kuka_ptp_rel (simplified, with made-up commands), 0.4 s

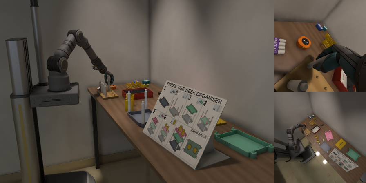R joints -57 46 -2 91 121 -22 -93, 411 416 77, 0 0 -100, 94 34 0, 11, tips 13 24 104, 18 49 105, 3 47 105. Torso joints 572. Base. Camera 217 -1719 580, 19 95 -26, 98 -20 -2

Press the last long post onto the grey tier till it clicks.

PTP_REL {A1 2.23, A2 -3.96, A3 2.60, A4 1.16, A5 1.72, A6 -2.35, A7 -3.47}
GRIP(0.0)
